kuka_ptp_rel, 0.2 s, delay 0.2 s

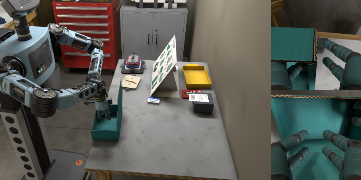R joints 88 31 -106 104 81 -63 -26, 452 -46 914, 9 17 -98, -19 97 14, 24, tips 18 -21 131, 19 20 131, -19 20 131, -19 -21 131. L joints 55 38 -91 114 42 -82 2, 395 101 825, 23 4 -97, -19 98 0, 26, tips 18 21 131, 19 -21 131, -19 -21 131, -19 21 130. Torso joints 747. Base. Camera 824 -1050 1826, -17 80 -58, 98 20 -1

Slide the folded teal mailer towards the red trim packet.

R: PTP_REL {A1 -2.85, A2 -1.05, A3 -1.34, A4 -1.96, A5 -3.70, A6 1.59, A7 1.49}
R: GRIP(25.5)
R: SET_index({index_x 0.0, index_y 1.2, index_z -0.1})
L: PTP_REL {A1 -0.01, A2 0.03, A3 0.01, A4 -0.06, A5 0.03, A6 0.08, A7 -0.07}
L: GRIP(27.3)
